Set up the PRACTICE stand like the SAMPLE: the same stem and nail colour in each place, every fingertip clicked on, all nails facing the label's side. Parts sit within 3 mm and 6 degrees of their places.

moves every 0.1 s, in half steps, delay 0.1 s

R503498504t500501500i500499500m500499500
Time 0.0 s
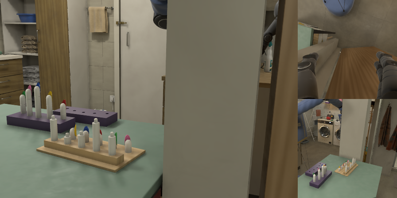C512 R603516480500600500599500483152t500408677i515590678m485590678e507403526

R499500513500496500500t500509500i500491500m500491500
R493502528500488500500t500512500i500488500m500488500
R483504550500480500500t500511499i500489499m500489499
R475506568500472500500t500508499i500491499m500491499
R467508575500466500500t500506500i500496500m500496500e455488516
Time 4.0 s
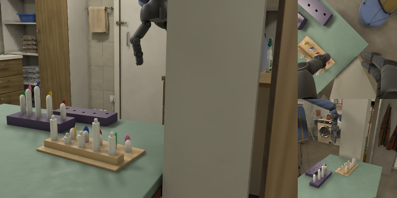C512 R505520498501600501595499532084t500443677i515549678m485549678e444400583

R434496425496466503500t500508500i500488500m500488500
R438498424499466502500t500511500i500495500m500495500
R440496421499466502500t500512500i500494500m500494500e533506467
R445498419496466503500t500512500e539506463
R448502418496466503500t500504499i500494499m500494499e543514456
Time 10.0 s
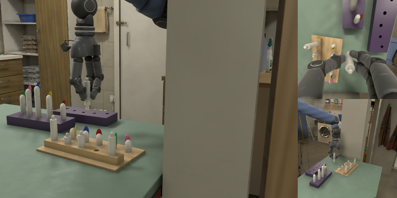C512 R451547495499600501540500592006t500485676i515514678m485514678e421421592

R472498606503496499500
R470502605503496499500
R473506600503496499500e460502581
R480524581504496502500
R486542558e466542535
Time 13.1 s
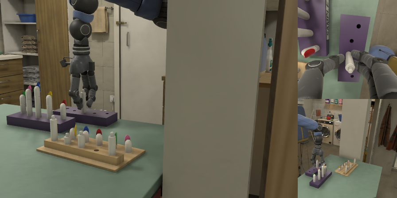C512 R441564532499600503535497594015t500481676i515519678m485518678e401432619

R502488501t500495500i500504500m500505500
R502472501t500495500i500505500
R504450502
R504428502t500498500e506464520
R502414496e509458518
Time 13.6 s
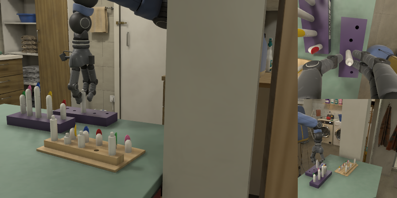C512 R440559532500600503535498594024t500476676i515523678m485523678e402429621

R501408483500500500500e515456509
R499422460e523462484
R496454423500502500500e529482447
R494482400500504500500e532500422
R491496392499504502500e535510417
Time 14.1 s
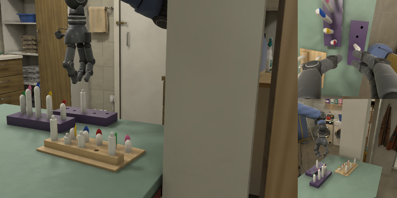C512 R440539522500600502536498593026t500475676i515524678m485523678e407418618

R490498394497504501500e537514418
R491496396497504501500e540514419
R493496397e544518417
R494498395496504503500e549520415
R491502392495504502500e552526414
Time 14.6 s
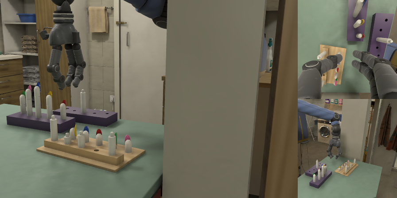C512 R436539490500600502539498592026t500475676i515524678m485523678e419421595

R492512395496504500500e554534413
R492524404e553544416
R494540420496502503500
R496546443
R498542472496502503500
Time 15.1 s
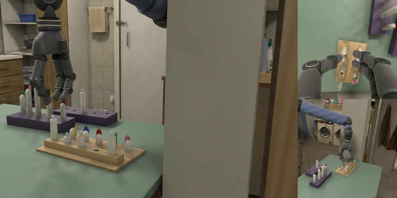C512 R434544465501600501542499591026t500475676i515524678m485523678e434429572

R499528493
hold
R504500502
hold
hold
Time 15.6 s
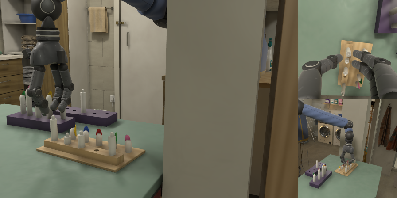C512 R434551461500600499543501590026t500475676i515524678m485523678e435434569

R504518500i500499500
R504538500502500501500t500503499i500497499m500497499
R503552499t500503500i500497500m500497500
R503554499t500501500i500499500m500499500
R503546504t500504499i500497499m500497499
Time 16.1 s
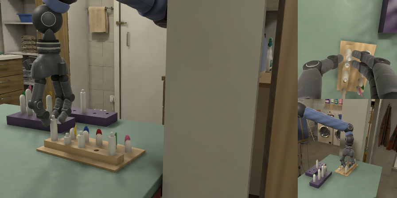C512 R434560460500600500543500590021t500477676i515521678m485521678e435439567

R501532503t500504500i500496500m500496500
R502514501t500503501
Rt500503501i500497501m500497501
Rt500504500i500496500m500496500
Rt500505500i500495500m500496500
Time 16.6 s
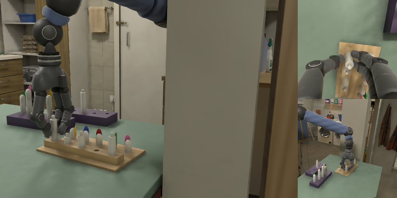C512 R434567461500600500543500590013t500482677i515517678m485517678e435444566

Rt500505500i500495500m500495500
Rt500501500i500499500m500499500
Rt500503499i500498499m500498499
Rt500506497i500496498m500496498
R504494502t500507496i500494497m500495497
R504478502t500507497m500495498
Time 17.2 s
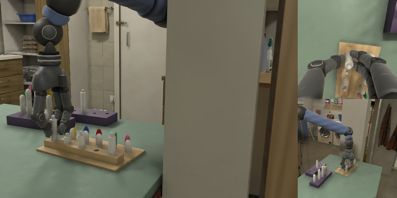C512 R434567461500600500543500590008t500485677i515515678m485515678e434444566

R504460502t500507497i500493497m500495498
R504440502i500494498m500495499
R504424502e515462501
R503406499
R504396500
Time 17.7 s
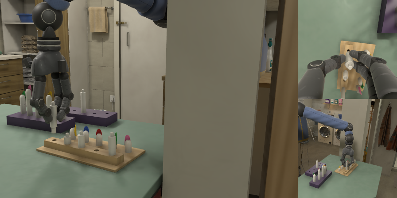C512 R434555461500600500543500590006t500485676i515514678m485514678e435436568

R504390502
R503396508
R503418541500498500500
R501448578
R496474602502498501500e445468580
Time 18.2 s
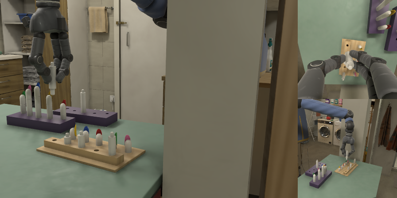C512 R434528464499600499542501591006t500485676i515514678m485514678e436421574

R496490607503496499500e445478580
R500498608503496499500e443486584
R500500608503496499500e445492584
R500500608e448494586
R498500607503498499500
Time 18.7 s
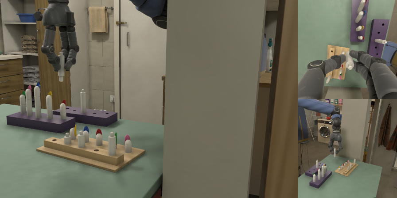C512 R433525493499600499539501592006t500485676i515514678m485514678e420413600

R499498610502496501500
R499500610502496501500
R499500610503496499500
R498508603e466508586
R499530586503498499500e470516568
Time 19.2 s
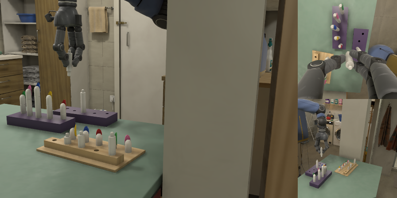C512 R432525523498600499536501593006t500485676i515514678m485514678e407412626

R500556566503498499500
R501582536
R501600512
R502598501e484550477
R502584501e488542479
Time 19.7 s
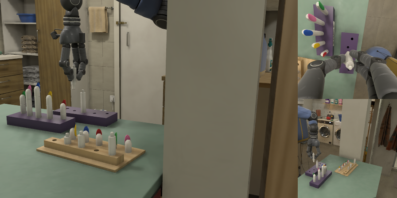C512 R431543538499600500535500594006t500485676i515514678m485514678e400422635

R504558502
R504536502
R504516502
hold
hold
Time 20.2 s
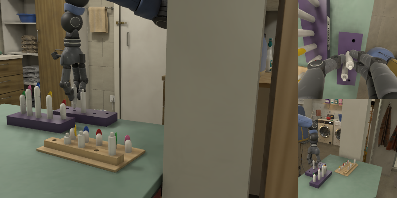C512 R431558538499600501535500594006t500485676i515514678m485514678e398429631

hold
hold
R501500498503500495500
R500506496505500489500
R500516496504500491500
R503520499
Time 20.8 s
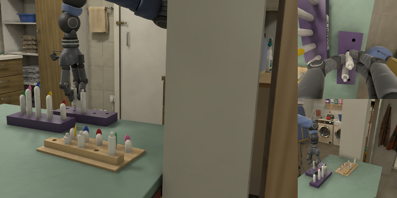C512 R431559537502600502535498594006t500485676i515514678m485514678e398430630

R504522502
R504520502
R503510499
hold
hold
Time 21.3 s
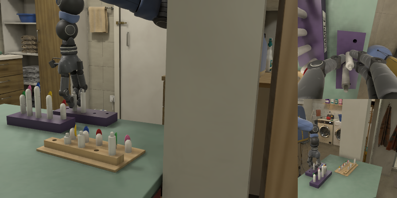C512 R431565537505600503535495594006t500485676i515514678m485514678e397434629

hold
hold
Rt500505498i500495498
R504496502t500502500i500498500m500499500
Rt500499500i500501500m500501500
Rt500498500i500502500m500502500
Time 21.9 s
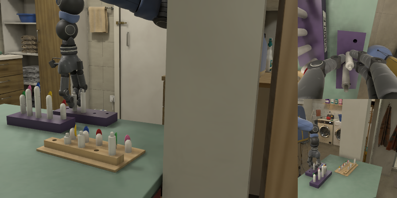C512 R431565537505600503535495594007t500485676i515515678m485514678e397434629

Rt500497500i500504500m500504500
Rt500497500
Ri500503500m500503500
Ri500501500
Rt500499500
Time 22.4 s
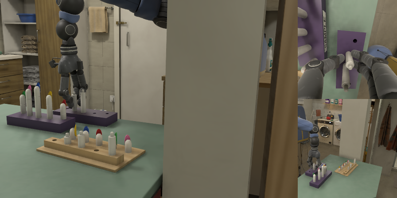C512 R431565537505600503535495594015t500481676i515519678m485518678e397434629

R503494499t500496500i500503500m500503500
R503480499t500494500i500504500m500505500
R504462502i500504500e506480507
R504444502e507470512
R504428500e507470512
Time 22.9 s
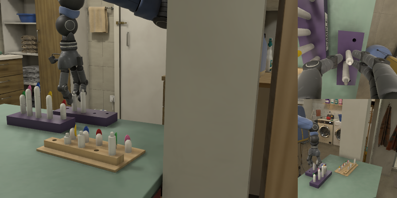C512 R431561537505600503535496594024t500476676i515522678m485522678e398431630

R504412495e512462512
R508406488e518456504
R524426458e524466467
R539456426e531478429
R546482407501502503500e537490407
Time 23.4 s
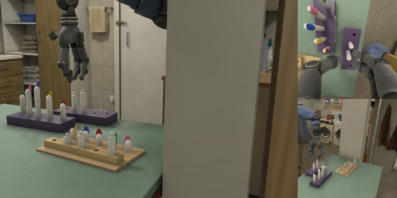C512 R433540533505600502535496594026t500475676i515523678m485524678e402420631

R548494403499504502500e537502407
R546496407e539504412
R545496409496502503500e544504412
R548496408496502503500e546508411
R549496406e550510413
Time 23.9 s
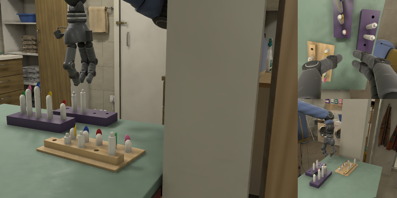C512 R446538504503600503537496593026t500475676i515523678m485524678e414418605

R549498406497502501500
R546498407496504503500
R546496407
R548498408499502502500
R548498408498502504500
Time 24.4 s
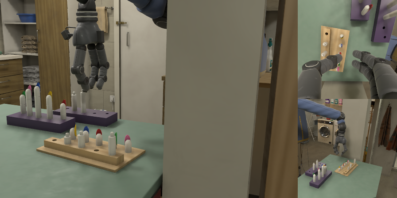C512 R459538477502600502539497592026t500475676i515523678m485524678e430421581

R549498406496502503500e577518421
R546502407496502503500e581522423
R545508409496502503500
R544522412496502503500
R542536416
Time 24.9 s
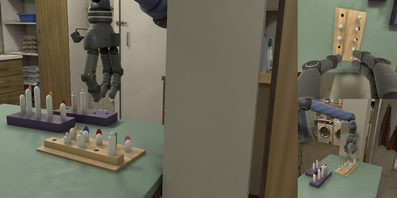C512 R470539454501600501541498591026t500475676i515523678m485524678e452426559

R534548432496502503500
R525558452
R512552475
R506536492
R502518501
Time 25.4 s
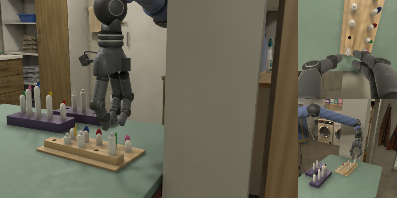C512 R478553437500600501542499591026t500475676i515523678m485524678e468440545

hold
hold
hold
R501512503i500499500m500499500
R499528502t500503499i500497499m500497499
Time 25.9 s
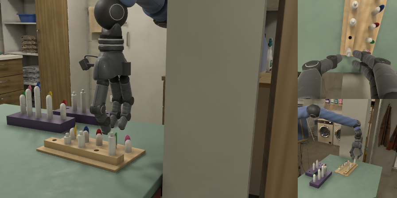C512 R478555436500600500542500591026t500475676i515523678m485524678e468441545

R499540502t500503500i500497500m500497500
R502542501t500502500i500499500m500498500
R502534501t500504499i500497499m500497499
R504522502t500504500i500496500m500495500
R503510504
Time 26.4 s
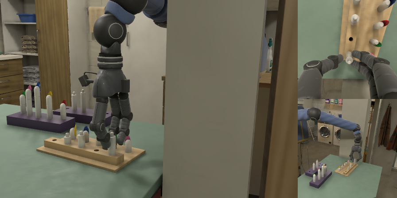C512 R477565437500600500542500591020t500478676i515521678m485521678e467448543

Rt500503501i500497501
Rt500503500i500496500m500496500
Rt500504500i500495500m500495500
Rt500504500i500495500m500495500
Rt500499500i500499500m500501500
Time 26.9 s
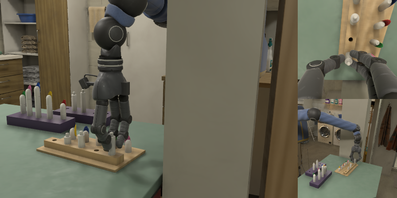C512 R477567437500600500542500591009t500483676i515515678m485515678e466449543

Rt500502499i500498499m500498499
R502498501t500505498i500496498m500496498
R502494501i500497498
R504478502t500506498i500497499
R503460504t500505498m500496499
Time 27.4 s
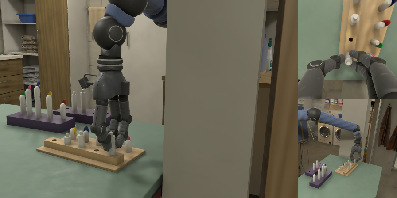C512 R477566437500600500542500591007t500484676i515514678m485514678e466448543

R500444513i500496499
R495436529e489458515
R486444558502498501500e458450538
R479460587e426454558
R474478603501496498500t500505498i500495498m500495498e413464567
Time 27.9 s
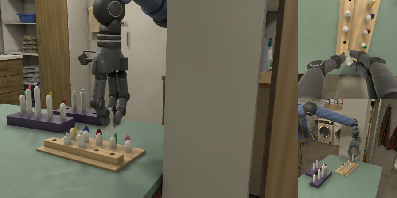C512 R475552446499600500542501591007t500484676i515514678m485514678e460436550

R473490604501496498500t500506498e415476568
R473498604503496499500i500494498m500494498
R475498605
R475498605502496501500t500507498
R475498605502496501500
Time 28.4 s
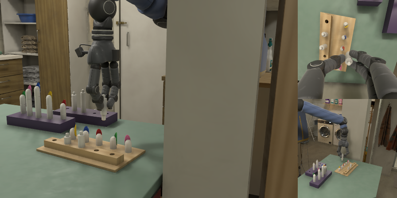C512 R467550475499600499538501592006t500484676i515514678m485513678e436428571

R475498605503496499500e442490572
R473500604503496499500e445490574
R473498604503496499500
R475498605503496499500
R475500605502496501500
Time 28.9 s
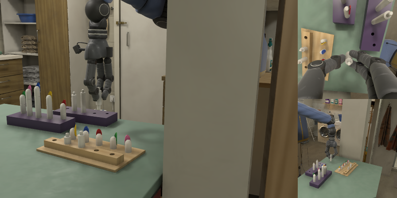C512 R459550504499600499535501594006t500485676i515514678m485513678e418424594

R474504603502496501500
R477516591503496499500e462508566
R479528577
R490532544502498501500
R499530517
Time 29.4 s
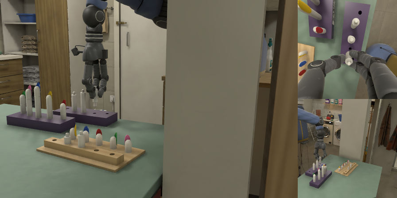C512 R452554528499600499532501595006t500485676i515514678m485513678e406425615

R503516504
hold
hold
hold
R500504500
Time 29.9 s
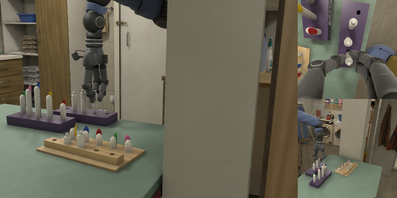C512 R452558529499600500531501595006t500485676i515514678m485513678e404427616

R498510499
R500516500
R502520501
R502522501
R502520501
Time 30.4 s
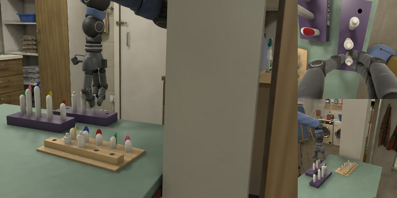C512 R451562529499600500531500595006t500485676i515514678m485513678e404430615

R504512502
hold
hold
hold
R502498501t500503499i500497499m500498499
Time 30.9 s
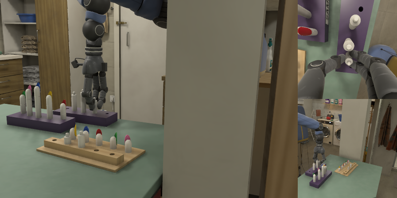C512 R451565529499600500531501595006t500485676i515514678m485513678e403432614

R502496501t500500501i500499500m500499500
Rt500498500i500502500m500502500
Rt500497500i500503500m500503500
Rt500497499i500504500m500504500
Rt500497500i500504500m500504500
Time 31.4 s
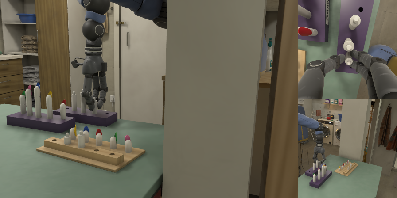C512 R451565529499600500531501595011t500482677i515516678m485515678e403432614

Rt500498500m500504500
R503488499t500495500i500506500m500507500
R503470499t500495500e505482504
R504452497
R505436494
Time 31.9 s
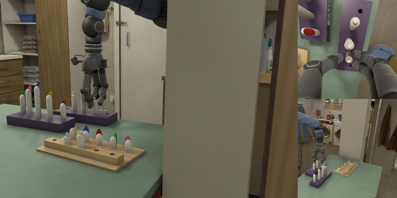C512 R451561529499600500531501595024t500476677i515523678m485523678e404429614

R506442469500502500500
R506466430501504498500
R506486403502504501500e540498424
R507496395502504501500e546500416
R509496396500506500500
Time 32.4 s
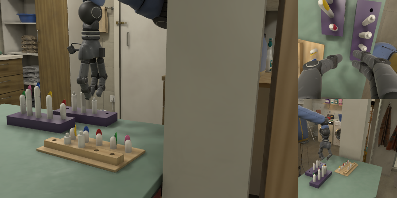C512 R452551512499600501533500594026t500475677i515524678m485524678e410424606

R508496398
R508496400497504501500
R508498398497506501500
R507498395497506501500
R507498395497504501500e562520421
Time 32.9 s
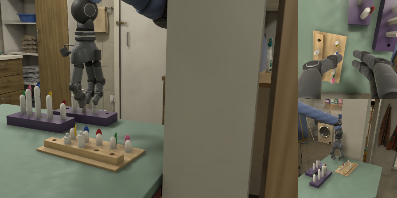C512 R453551483500600501538499592026t500475677i515524678m485524678e424427584

R507498397497504501500e568520421
R508500398497504501500
R508510404497504501500
R504520416496504503500
R504526440496504503500
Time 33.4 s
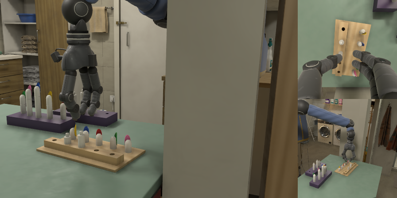C512 R455553455501600501542498591026t500475677i515524678m485524678e443434562

R504528469
R501522489
R501508498
hold
hold
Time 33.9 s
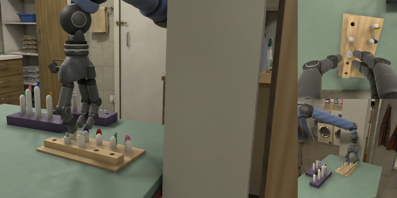C512 R455559448500600500543500590026t500475677i515524678m485524678e450441555

hold
R505516503t500502500i500498500m500499500
R505534503t500505499i500496499m500496499
R505538503t500505500i500495500m500495500
R504530502t500505500i500495500m500495500
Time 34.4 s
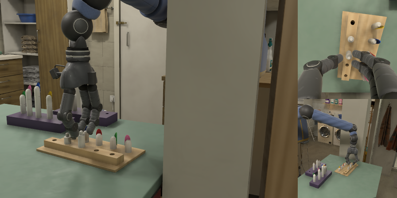C512 R455563449500600500543500590023t500477677i515522678m485523678e449443555

R504514502t500504500i500496500m500496500
Rt500505500i500495500m500495500
Rt500505500i500495500m500495500
Rt500504500i500495500m500495500
Rt500501500i500499500m500499500
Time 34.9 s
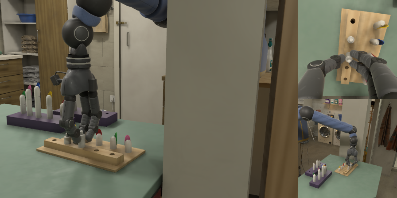C512 R456567449500600500543500590009t500484677i515515679m485515678e449445554

Rt500503498i500497498m500498499
Rt500507497i500495498m500496498
Rt500508496i500494497
R502494501m500495498
R502478501
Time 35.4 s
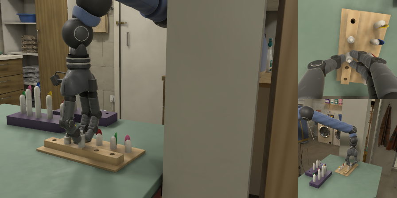C512 R456567449500600500543500590006t500486676i515515678m485514678e449446554

R502458501t500507498i500493498
R503440504
R503424508
R497412521e501450516
R493404534e490440531
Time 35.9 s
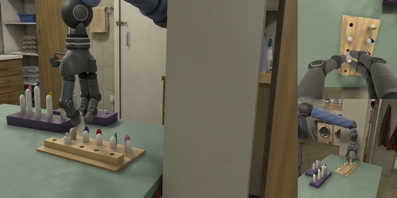C512 R455552450500600500543501590006t500486676i515515678m485514678e448438557

R484408552500498500500e476440542
R479420568
R475434581503498499500
R472450588503498499500
R469464594503498499500
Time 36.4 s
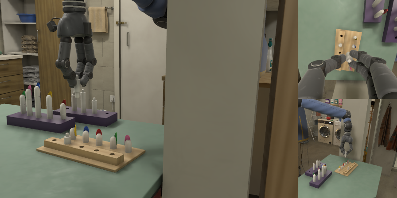C512 R449531467499600499542501591006t500486676i515515678m485514678e438420573

R469472598502496501500
R468480600
R467488602503498499500e449486580
R467494602503498499500
R470498601503498499500
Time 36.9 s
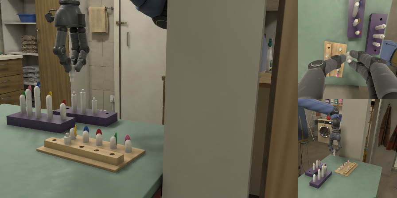C512 R439525495499600499539501592006t500486676i515515678m485514678e422413598

R467502602503498499500
R466508601502496501500
R468516600e459508582
R469524598502498501500
R472536593
